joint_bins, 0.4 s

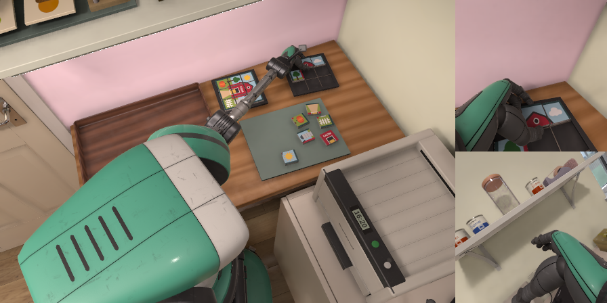R joints 13 9 3 134 26 -52 66, 517 -149 379, 60 79 -15, 79 -56 26, 96, tips 15 -12 123, 21 106 124, 4 106 125, -13 107 122, -28 104 102. L joints 14 38 40 53 7 -32 71, 415 810 27, 68 16 -71, 18 -98 -5, 28, tips 15 -16 124, 15 -74 125, 6 -45 63, -10 -42 56, -22 -42 51. Torso joints 325. Base. Camera 152 -181 1096, -4 50 -87, 100 -4 -7

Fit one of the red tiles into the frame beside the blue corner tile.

128 128 128 128 128 128 128 255 128 128 128 128 128 128 128 128 128 128 128 128 128 128 128 127 128 128 130 128 127 128 76 127 140 130 127 118 131 128 128 128 128 128 128 128 128 128 128 128 128 128
